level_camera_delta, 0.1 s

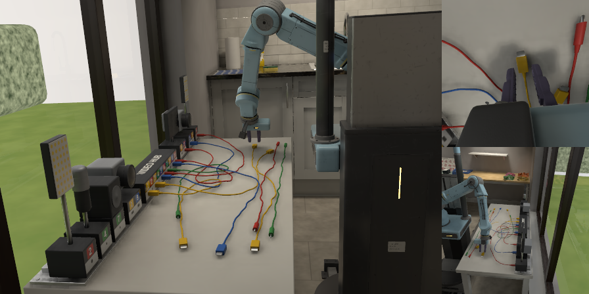R 96 430 1692, 5 92 39, 99 1 -15, 25. Base. Camera 469, -2 26 97, 100 6 0

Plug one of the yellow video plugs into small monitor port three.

R500519500500501500500 B500500500
